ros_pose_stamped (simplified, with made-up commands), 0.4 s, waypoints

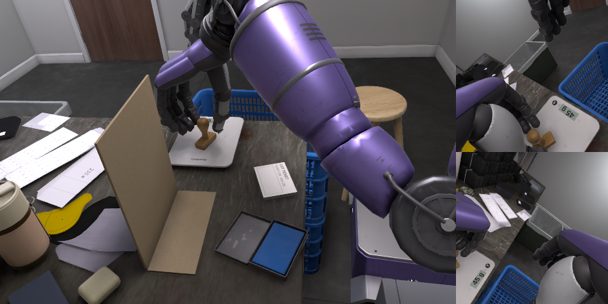R 754 68 208, 0 0 -100, 100 0 0, 168, tips 26 -18 216, 37 182 218, 7 183 219, -22 184 213, -49 181 180. L 772 283 86, -1 0 -100, -97 26 0, 45, tips 26 -44 218, 37 -114 220, 7 -115 219, -22 -115 213, -48 -116 191. Camera 481 980 546, 26 -76 -60, -96 -25 -10
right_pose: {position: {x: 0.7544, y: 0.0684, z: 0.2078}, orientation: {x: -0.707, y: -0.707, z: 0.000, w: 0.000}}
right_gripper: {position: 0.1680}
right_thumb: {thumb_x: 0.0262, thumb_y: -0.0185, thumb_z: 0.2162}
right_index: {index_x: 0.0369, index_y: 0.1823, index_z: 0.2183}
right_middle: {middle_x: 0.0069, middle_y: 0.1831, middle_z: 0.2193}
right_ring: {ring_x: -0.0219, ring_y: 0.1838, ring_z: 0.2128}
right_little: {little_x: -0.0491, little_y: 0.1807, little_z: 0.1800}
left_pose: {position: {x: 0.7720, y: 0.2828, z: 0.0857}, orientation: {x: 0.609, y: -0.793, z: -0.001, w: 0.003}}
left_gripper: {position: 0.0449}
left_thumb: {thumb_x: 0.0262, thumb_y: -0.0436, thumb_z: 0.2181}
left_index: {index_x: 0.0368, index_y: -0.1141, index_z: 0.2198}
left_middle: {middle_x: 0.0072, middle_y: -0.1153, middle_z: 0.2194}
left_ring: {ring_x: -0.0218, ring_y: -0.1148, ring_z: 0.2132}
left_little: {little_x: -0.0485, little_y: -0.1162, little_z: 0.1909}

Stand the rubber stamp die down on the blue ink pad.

right_pose: {position: {x: 0.7543, y: 0.0690, z: 0.2078}, orientation: {x: -0.707, y: -0.707, z: 0.000, w: 0.000}}
left_pose: {position: {x: 0.7701, y: 0.2824, z: 0.0777}, orientation: {x: 0.606, y: -0.795, z: -0.003, w: 0.000}}
left_gripper: {position: 0.0020}
left_thumb: {thumb_x: 0.0263, thumb_y: -0.0630, thumb_z: 0.2181}
left_index: {index_x: 0.0369, index_y: -0.0986, index_z: 0.2199}
left_middle: {middle_x: 0.0072, middle_y: -0.1014, middle_z: 0.2195}
left_ring: {ring_x: -0.0218, ring_y: -0.1001, ring_z: 0.2123}
left_little: {little_x: -0.0485, little_y: -0.1033, little_z: 0.1910}
